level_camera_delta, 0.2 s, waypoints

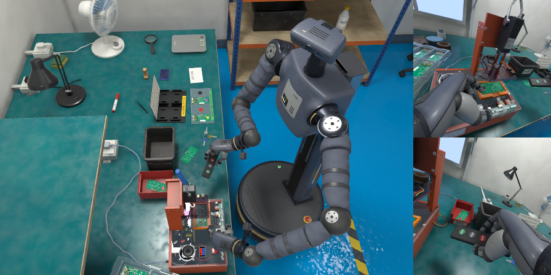R 18 1373 874, -36 91 -18, -91 -31 26, 20, tips 15 22 124, 15 69 125, 7 45 63, -11 43 55, -22 42 50. L 45 1389 572, -4 64 77, 100 3 4, 27, tips 15 -17 124, 15 -76 125, 6 -43 74, -10 -40 66, -21 -39 59. Base. Camera 1542, 0 81 59, 100 0 0

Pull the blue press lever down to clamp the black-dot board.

R512470503513488502485t502525492i504475491m500500500r500500500l500500500 Lt500500500i500500500m500500500r500500500l501500500
